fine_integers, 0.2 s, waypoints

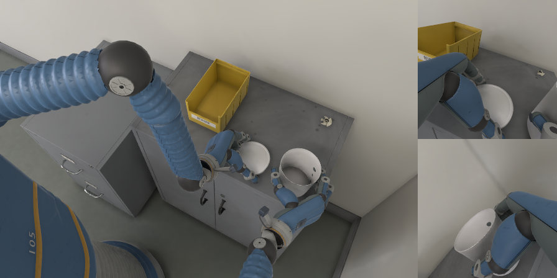R 889 82 80, 26 90 -34, 96 -28 0, 110, tips 29 3 198, 37 138 200, 7 140 199, -22 136 194. L 769 211 21, 66 -12 -74, -18 -98 0, 97, tips 28 11 198, 27 -152 202, 11 -72 101, -19 -69 90. Camera 512 -281 1118, 11 48 -87, 96 -26 -3
88913,8178,8001,-17002,-12754,-11908,11016,2852,294,19830,3666,13847,19958,737,13951,19947,-2207,13646,19374,76924,21114,2125,28619,-2624,10971,9741,2760,1114,19798,2709,-15228,20180,1097,-7206,10079,-1858,-6867,8984

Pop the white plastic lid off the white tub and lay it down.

88900,8190,8034,-17005,-12767,-11905,9552,2812,3258,19830,3690,12287,19893,770,13212,19913,-2178,13293,19361,76948,21221,2308,28609,-2629,10963,9954,2761,1410,19749,2709,-15766,20032,1098,-7158,10325,-1859,-6769,9179
